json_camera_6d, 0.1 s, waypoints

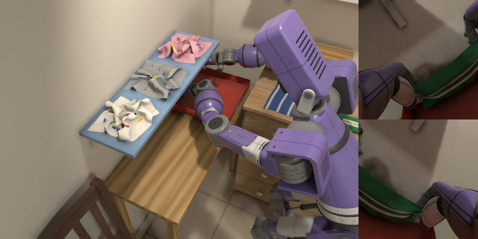R 82 -262 1748, -36 47 81, -82 -58 -2, 1, tips 16 43 122, 21 60 125, 4 58 124, -13 56 122. L -13 -123 1627, -32 44 84, 76 65 -5, 0, tips 16 -43 123, 22 -58 126, 4 -57 125, -12 -53 122. Base. Camera 1168, -4 -68 -73
{"right": {"position": [0.082, -0.262, 1.748], "rotation": [-0.456, 0.667, -0.590, -0.816, -0.578, -0.023], "gripper": 0.001, "thumb": [0.016, 0.043, 0.122], "index": [0.021, 0.060, 0.125], "middle": [0.004, 0.058, 0.124], "ring": [-0.013, 0.056, 0.122]}, "left": {"position": [-0.013, -0.123, 1.627], "rotation": [0.571, -0.618, 0.540, 0.756, 0.653, -0.052], "gripper": 0.000, "thumb": [0.016, -0.043, 0.123], "index": [0.022, -0.058, 0.126], "middle": [0.004, -0.057, 0.125], "ring": [-0.012, -0.053, 0.122]}, "base": [0.000, 0.000, 0.000]}

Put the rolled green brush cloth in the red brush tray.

{"right": {"position": [0.083, -0.262, 1.746], "rotation": [-0.456, 0.667, -0.590, -0.816, -0.578, -0.023], "gripper": 0.000, "thumb": [0.016, 0.050, 0.118], "index": [0.021, 0.053, 0.122], "middle": [0.004, 0.056, 0.123], "ring": [-0.013, 0.056, 0.122]}, "left": {"position": [-0.013, -0.123, 1.627], "rotation": [0.571, -0.618, 0.540, 0.755, 0.653, -0.052], "gripper": 0.000, "thumb": [0.016, -0.053, 0.118], "index": [0.020, -0.048, 0.122], "middle": [0.004, -0.054, 0.123], "ring": [-0.012, -0.054, 0.122]}, "base": [0.000, 0.001, 0.001]}
